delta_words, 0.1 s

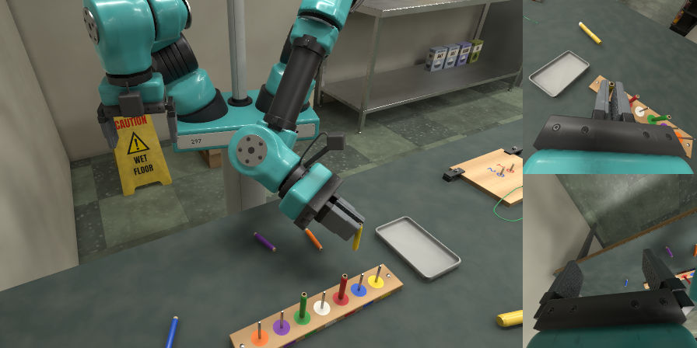R -213 302 548, 0 100 0, 99 0 17, 94. L 133 379 394, 76 40 -52, -56 -1 -83, 8. Camera 485, -1 58 82, 100 1 0

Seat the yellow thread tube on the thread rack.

L right 11 near 7 close 8
